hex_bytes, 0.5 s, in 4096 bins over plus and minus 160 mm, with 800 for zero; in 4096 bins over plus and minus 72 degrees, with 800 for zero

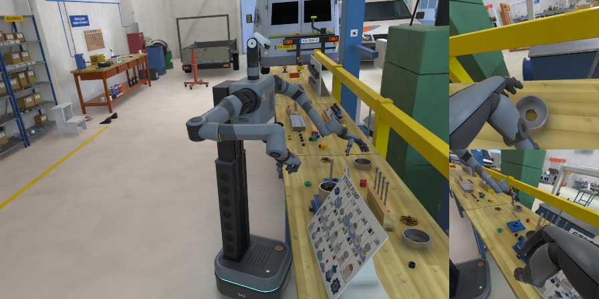R 216 650 1295, -17 91 38, 91 0 41, 24, tips 17 26 124, 25 67 125, 6 67 125, -13 40 66. L 741 834 1836, 14 91 -40, -94 -1 -35, 96, tips 17 23 116, 30 -117 117, 6 -118 118, -19 -117 115. Base. Camera 933, -3 38 92, 100 7 0

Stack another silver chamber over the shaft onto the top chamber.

800800800800800800BF28008008008008008008008008008008008006F76A07F182980B7B7000800800800800800800800800800800800800800800800
